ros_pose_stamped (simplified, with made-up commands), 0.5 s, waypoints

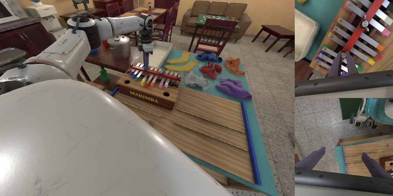R 304 -319 496, 0 0 -100, 0 100 0, 128. L 568 460 176, 0 0 -100, -51 -86 0, 16. Base. Head 42 52. Camera 126 50 583, 46 41 -78, 67 -74 0
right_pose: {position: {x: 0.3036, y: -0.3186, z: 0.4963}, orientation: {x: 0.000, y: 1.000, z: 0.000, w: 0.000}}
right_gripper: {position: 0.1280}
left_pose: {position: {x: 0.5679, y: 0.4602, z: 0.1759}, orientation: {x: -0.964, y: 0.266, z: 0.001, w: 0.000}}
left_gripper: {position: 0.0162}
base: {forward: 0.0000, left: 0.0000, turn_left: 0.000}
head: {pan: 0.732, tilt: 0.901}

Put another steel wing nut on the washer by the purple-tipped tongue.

right_pose: {position: {x: 0.3039, y: -0.3184, z: 0.4962}, orientation: {x: 0.000, y: 1.000, z: 0.000, w: 0.000}}
left_pose: {position: {x: 0.5677, y: 0.4603, z: 0.1759}, orientation: {x: -0.961, y: 0.277, z: 0.001, w: 0.000}}
left_gripper: {position: 0.0302}
head: {pan: 0.730, tilt: 0.901}
